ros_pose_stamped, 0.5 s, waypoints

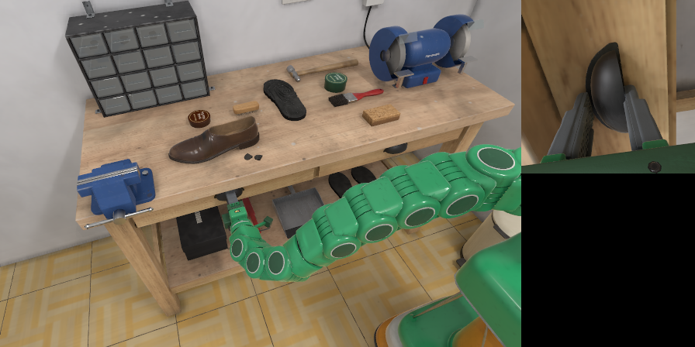R 615 674 769, 100 0 -1, -1 0 -100, 33. Camera -43 767 1557, 66 -20 -72, -32 -95 -3
pose: {position: {x: 0.6153, y: 0.6744, z: 0.7693}, orientation: {x: -0.502, y: 0.501, z: -0.498, w: 0.499}}
gripper: {position: 0.0334}

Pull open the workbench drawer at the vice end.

pose: {position: {x: 0.5878, y: 0.6748, z: 0.7699}, orientation: {x: -0.503, y: 0.501, z: -0.498, w: 0.498}}
gripper: {position: 0.0000}
